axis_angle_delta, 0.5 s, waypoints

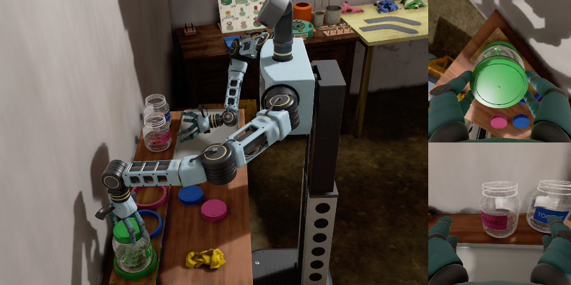R 465 -284 98, 98 -1 -18, -1 -100 0, 112, tips 19 -81 122, 19 81 121, -19 81 121, -19 -81 121. L 567 413 187, 0 0 -100, 71 -70 -1, 82, tips 20 47 131, 19 -51 132, -19 -50 131, -19 49 132. Base. Camera 204 1459 1272, 6 -81 -59, -100 -3 -6

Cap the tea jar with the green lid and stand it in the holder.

right position: 0.0 0.0 0.0; thumb: 0.0 0.0 0.0; index: 0.0 0.0 0.0; middle: 0.0 0.1 0.0; ring: 0.0 0.0 -0.1
left position: -0.1 -0.1 -1.1; rotation: 0.69 -0.26 -0.67 0.2; gripper: 6.7; thumb: -0.3 -3.5 -0.5; index: 0.6 5.6 -1.3; middle: 0.6 5.4 -1.3; ring: 0.6 -5.2 -1.3
base: 0.0 0.0 0.0
